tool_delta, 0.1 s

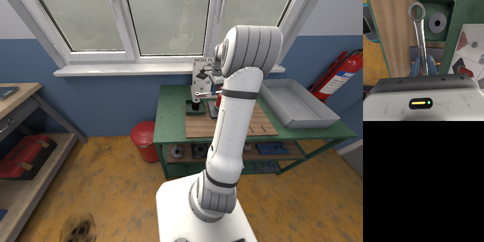R 194 451 626, 0 100 0, -17 0 99, 17. Camera 640, 0 76 65, 100 0 0

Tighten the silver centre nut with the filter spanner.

R500514501500500518483
